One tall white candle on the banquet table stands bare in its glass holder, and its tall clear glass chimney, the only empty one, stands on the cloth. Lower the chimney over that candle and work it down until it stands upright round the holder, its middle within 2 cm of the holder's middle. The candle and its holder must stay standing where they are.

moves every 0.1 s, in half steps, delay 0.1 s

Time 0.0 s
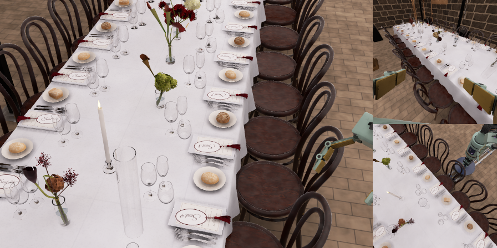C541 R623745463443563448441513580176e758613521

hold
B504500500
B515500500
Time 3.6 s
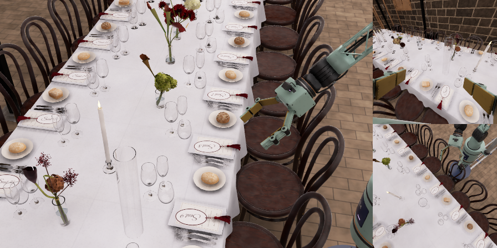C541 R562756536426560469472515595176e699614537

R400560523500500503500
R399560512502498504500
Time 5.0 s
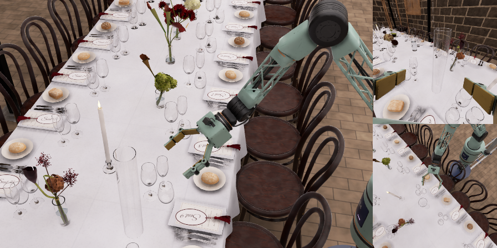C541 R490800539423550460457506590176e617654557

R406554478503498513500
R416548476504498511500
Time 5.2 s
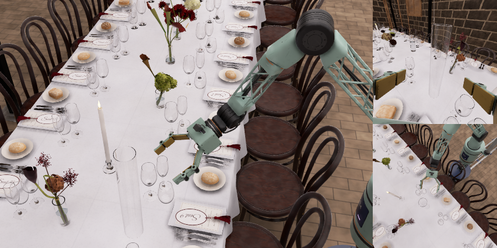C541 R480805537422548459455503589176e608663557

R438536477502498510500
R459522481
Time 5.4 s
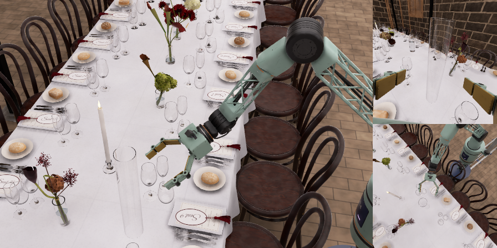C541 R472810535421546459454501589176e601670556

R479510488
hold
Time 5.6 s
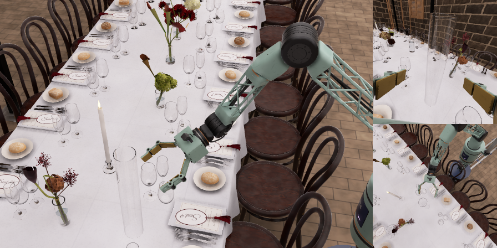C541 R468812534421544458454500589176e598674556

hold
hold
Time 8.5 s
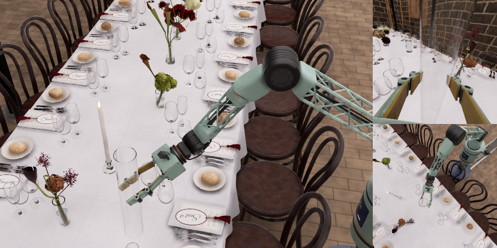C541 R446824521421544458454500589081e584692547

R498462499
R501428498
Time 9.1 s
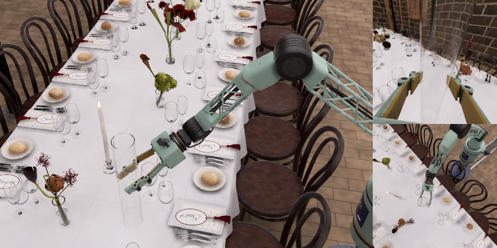C541 R446803521420545459454500589081e591680546

R500380500499506502500
R500378500500506503500
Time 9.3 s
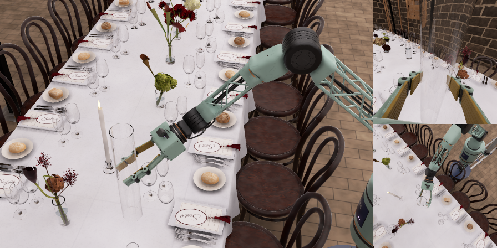C541 R446791521420545460456501590081e597673545

R500378500500508503500
R500378500499508502500
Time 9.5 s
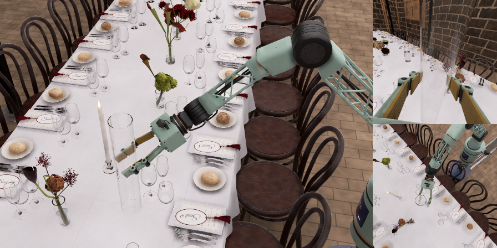C541 R446779521419545462458500591081e602666543

R500378500499508502500
R499378504500510503500
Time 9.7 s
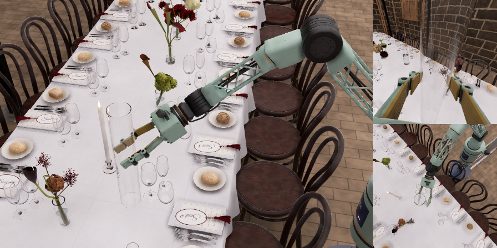C541 R446767521418545465461501592081e608660541

R498378506499510504500
R497378510499510504500
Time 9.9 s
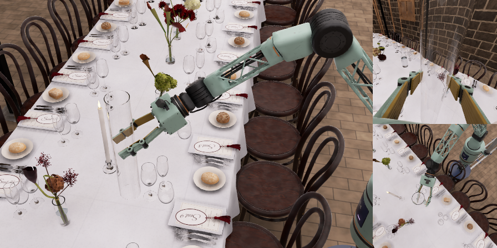C541 R446755522417545468464500593081e614654540

R492382516499510502500
R487384528500510503500
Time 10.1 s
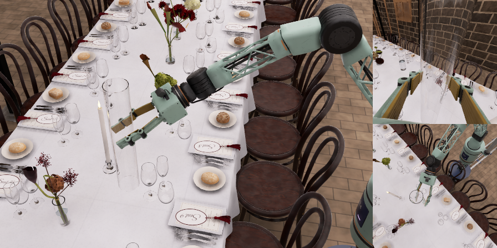C541 R446743523416545471467501595081e619650538

R482390537500510503500
R477400549499510504500
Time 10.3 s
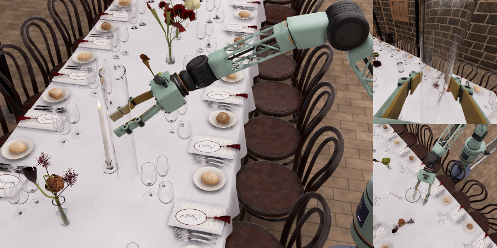C541 R444732526415546474471500596081e623646538

R473410561497510503500
R465422575499510504500
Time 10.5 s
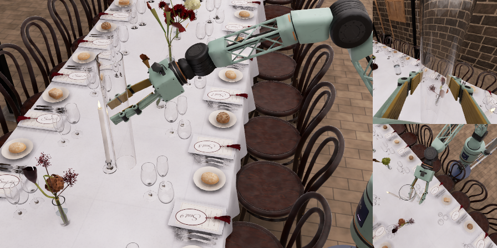C541 R442722531414546477474501597081e625645539

R460432589499512504500
R455448598499512504500
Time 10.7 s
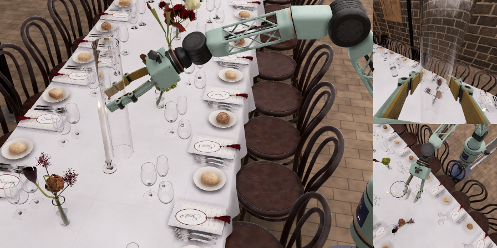C541 R439715539414546479477501597081e625645541

R451464602500510506500
R450478604499510507500
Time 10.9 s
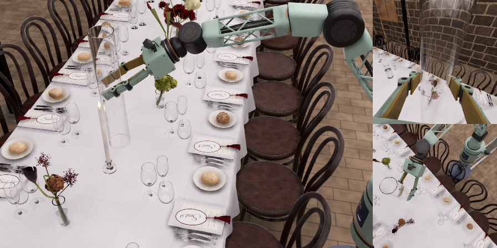C541 R434711550413547483481501598081e623647544

R450488607499510507500
R453494606499510504500
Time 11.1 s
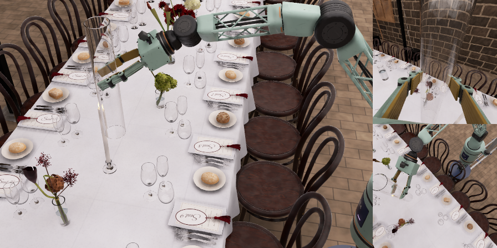C541 R429709561412546485484501599081e619651549

R453496606500510503500
R455494601
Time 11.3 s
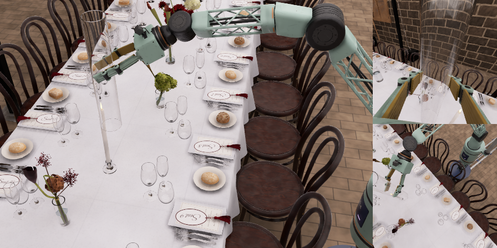C541 R424709572412546487486502599081e614656554

R460494589500506506500
R468496567
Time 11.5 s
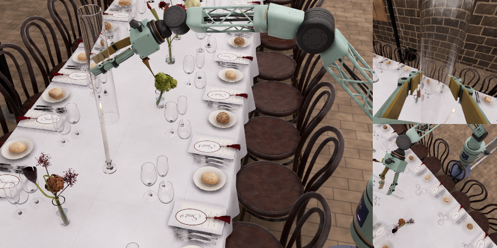C541 R420709582412546489488501599081e609662559

R480494543
R490496521502504504500
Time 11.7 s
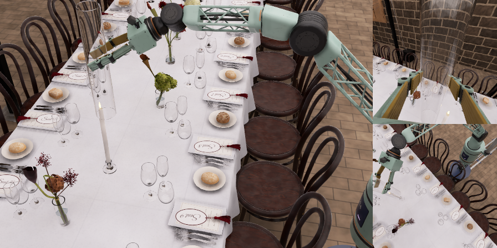C541 R417709588411545489489502599081e606667563

hold
hold
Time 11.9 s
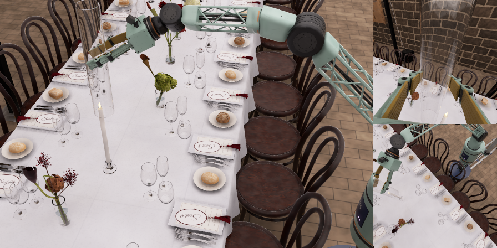C541 R416709590411544490490501599081e604669564

hold
hold
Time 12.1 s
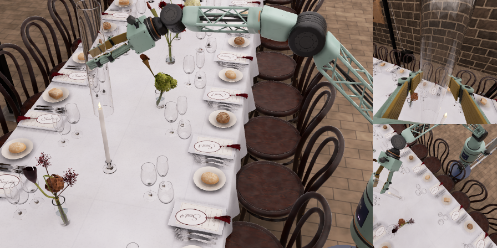C541 R416709590410544491490501600081e605668564

hold
R496498515
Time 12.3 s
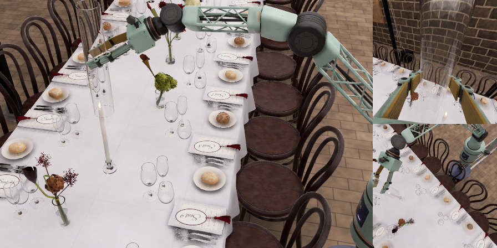C541 R416709590411544491490501600081e605668564

R487498531
R477498556500502500500
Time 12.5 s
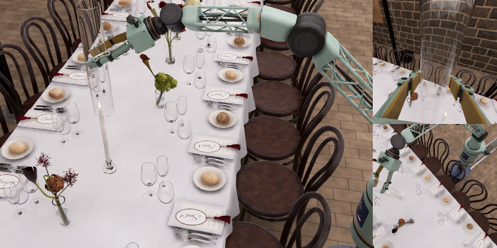C541 R415709592411544491491501600081e604669564

R467498574499504502500
R462500580499504504500
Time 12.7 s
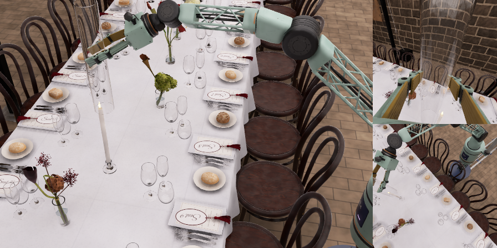C541 R413709598412546492491501600081e601673567

R461510574499504507500
R467526558501506508500
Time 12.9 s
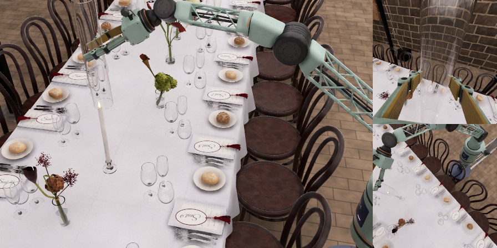C541 R409710606412547493493502600081e596682572

R478546539
R490572518502506504500
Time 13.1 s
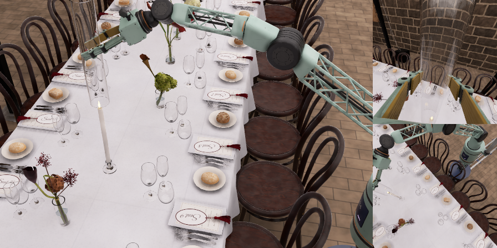C541 R406714612411545494494501600081e592690576

R499594507
R504606498
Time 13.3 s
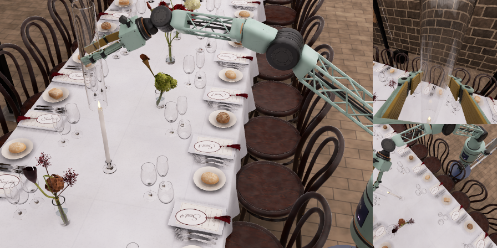C541 R405722614409542496495501600081e592691577

R505610497
R505608497
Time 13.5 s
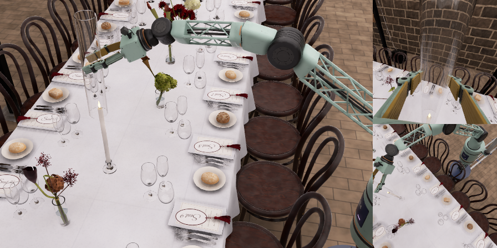C541 R405733614409542496496500600081e592689576

R505608497
R504610498
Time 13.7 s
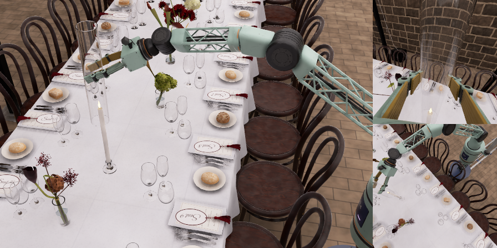C541 R405745614409542496496500600081e592691577

R504610498
R504610498
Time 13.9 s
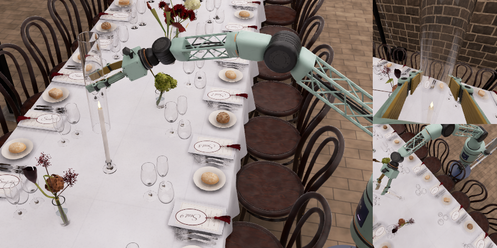C541 R405756614410542496496500600081e590693577

R507610498
R504610498
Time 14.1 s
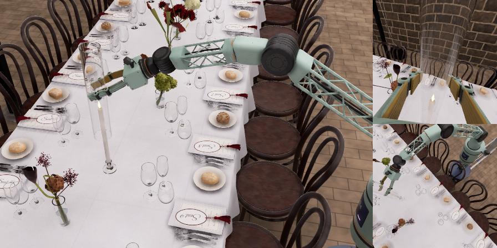C541 R405767614410543496496500600081e588697578

R503608500
R504610498
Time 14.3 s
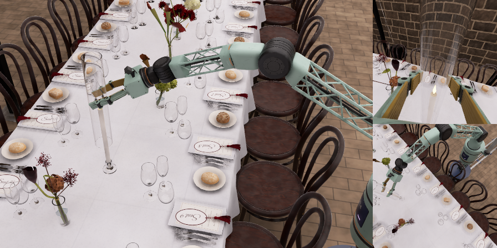C541 R405779614410543496496501600081e586701578

R503608500
R504608501
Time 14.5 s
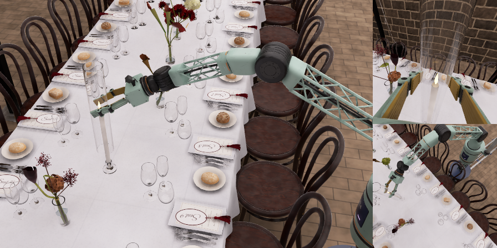C541 R405790614410543496496501600081e584706579

R506606500
R504594498
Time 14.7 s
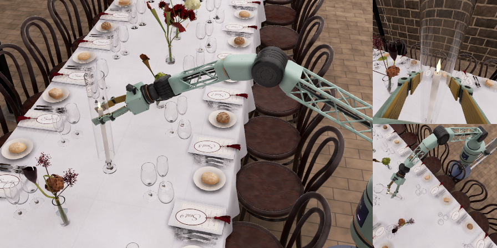C541 R405802614410543496496501600081e582712580

R504580498
R501556498
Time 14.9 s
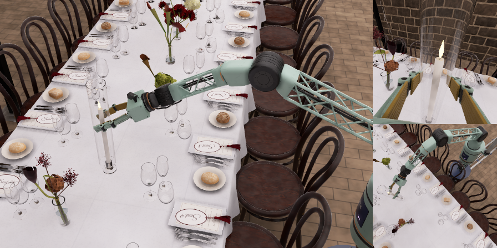C541 R405811614410543496496501600081e579717581

R504538498
R503516500
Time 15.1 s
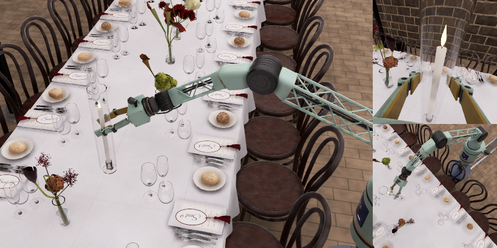C541 R405817614410543496496501600081e578722582

hold
hold
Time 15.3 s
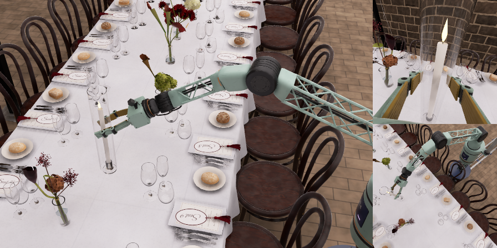C541 R405819614410543496496501600081e577723582

R501496498
hold
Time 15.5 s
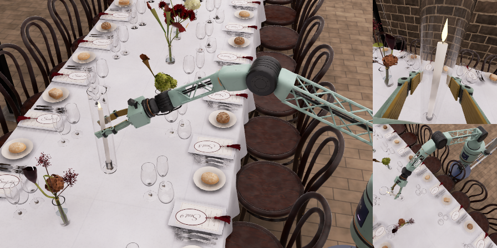C541 R405819614410544496496501600081e578723582

hold
R502500501
R503504503
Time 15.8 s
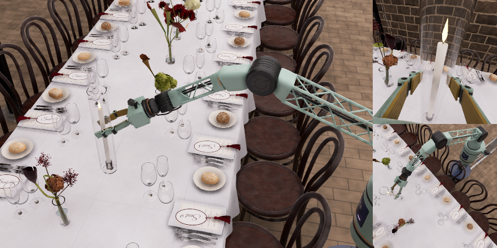C541 R405819614410544496496501600081e578723582

R505508504
R503510503
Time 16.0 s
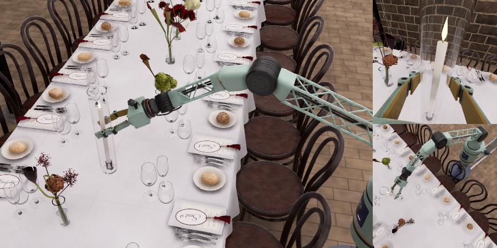C541 R405820614410544496496501600081e577723582

R502508501
R500508500
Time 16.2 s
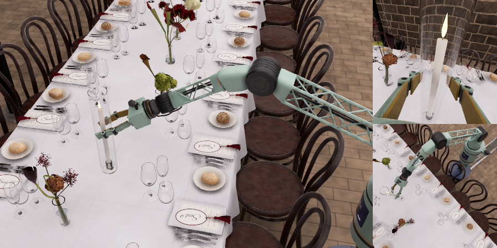C541 R406821614410544496496501600081e577724582

R503506500500502500500
R503508500
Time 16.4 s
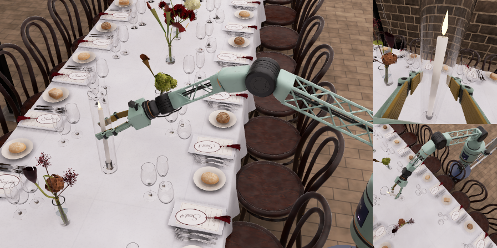C541 R406822614410544496496501600081e577725582

R501508498
R500506500
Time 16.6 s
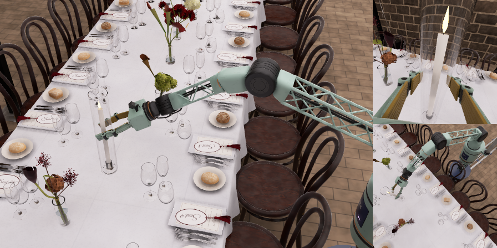C541 R406823614410543497497501600081e577725582

R500502500
hold
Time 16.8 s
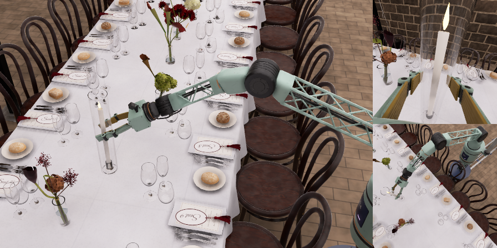C541 R406824614410544497497501600081e577726582

hold
R500500500500500500530
hold
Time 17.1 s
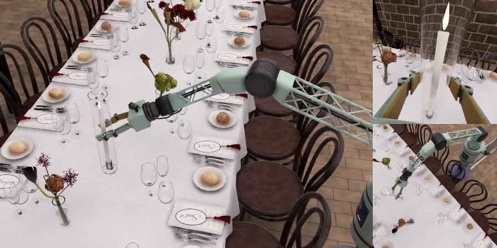C541 R406824614410544497497501600081e577726582

hold
hold
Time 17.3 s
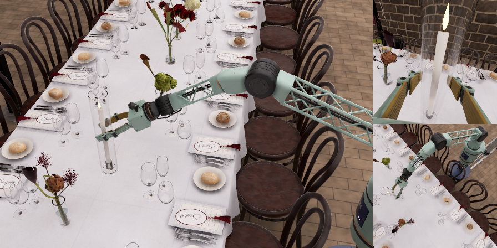C541 R406824614410544497497501600092e577726582

hold
hold
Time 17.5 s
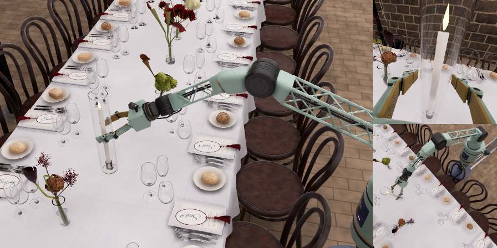C541 R406824614410544497497501600112e577726582

R508498499500500500518
R523490501
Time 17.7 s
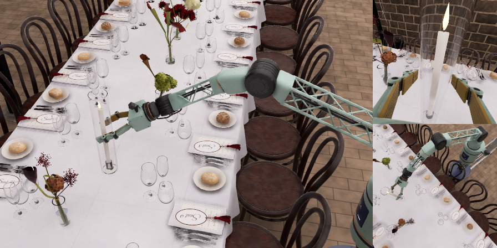C541 R406824614410544497497501600112e577726582

R547476503
R570466504
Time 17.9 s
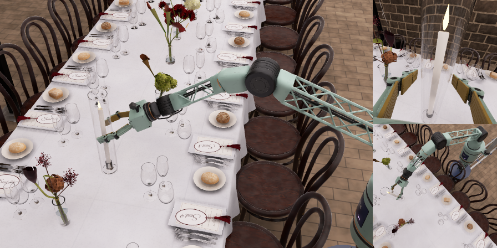C541 R407823614410543497497501600121e577724582

R588458504
R600452503
